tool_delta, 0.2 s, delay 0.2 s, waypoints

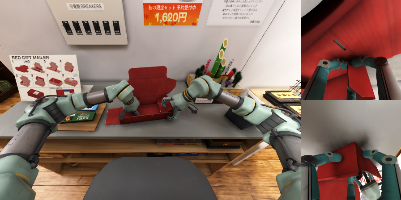R 102 458 415, -50 85 18, -73 -30 -61, 53, tips 0 -33 134, 36 21 144, -26 15 132. L -99 496 445, 8 94 34, -99 10 -5, 3, tips 0 11 130, 1 -8 131, -10 -4 133. Base. Head 0 42. Camera 498, 0 67 74, 100 0 0

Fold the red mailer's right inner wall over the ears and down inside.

R507498508515522495480t500503499i492495498m507497497 L508501514500501501497t500494499i499508495m510504494 B500500500
